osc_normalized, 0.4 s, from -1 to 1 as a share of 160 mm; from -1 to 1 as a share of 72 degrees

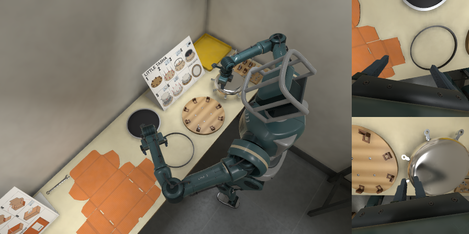R 364 -268 128, 0 0 -100, 9 -100 0, 20. L 481 308 165, -1 1 -100, -58 -82 0, 110. Base. Camera 68 611 1381, 30 -38 -88, -84 -53 -6

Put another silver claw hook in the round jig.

[-0.015, -0.692, 0.000, 0.000, 0.003, -0.501, 0.64, 0.000, 0.000, 0.000, 0.000, 0.000, 0.000, -1.00, 0.000, 0.000, 0.000]
